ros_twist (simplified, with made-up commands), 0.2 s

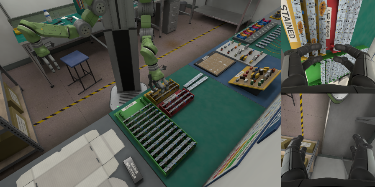R 277 -475 153, 0 0 -100, 67 74 0, 126, tips 18 -74 147, 18 74 147, -18 74 147, -18 -74 147. L 528 242 80, 34 24 -91, 73 54 42, 28, tips 18 22 131, 18 -22 131, -18 -22 131, -18 22 131. Base. Camera 1126 112 736, -67 1 -74, 6 100 -4

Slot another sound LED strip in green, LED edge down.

right_twist: {linear: {x: 0.000, y: 0.000, z: 0.000}, angular: {x: 0.00, y: 0.00, z: 0.00}}
right_gripper: {position: 0.126}
right_thumb: {thumb_x: 0.000, thumb_y: 0.000, thumb_z: 0.000}
right_index: {index_x: 0.000, index_y: 0.000, index_z: 0.000}
right_middle: {middle_x: 0.000, middle_y: 0.000, middle_z: 0.000}
right_ring: {ring_x: 0.000, ring_y: 0.000, ring_z: 0.000}
left_twist: {linear: {x: -0.118, y: 0.202, z: 0.003}, angular: {x: -0.33, y: 0.46, z: 0.01}}
left_gripper: {position: 0.028}
left_thumb: {thumb_x: 0.000, thumb_y: 0.000, thumb_z: 0.000}
left_index: {index_x: 0.000, index_y: 0.000, index_z: 0.000}
left_middle: {middle_x: 0.000, middle_y: 0.000, middle_z: 0.000}
left_ring: {ring_x: 0.000, ring_y: 0.000, ring_z: 0.000}
cmd_vel: {linear: {x: 0.000, y: 0.000}, angular: {z: 0.00}}
